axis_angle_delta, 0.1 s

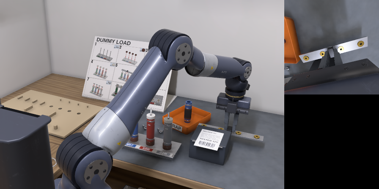R 578 -283 65, 0 0 -100, 0 -100 0, 17. Camera -504 -400 652, 84 36 -41, 40 -92 1

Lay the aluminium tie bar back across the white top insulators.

position: 0.0 1.1 2.3; gripper: 0.0
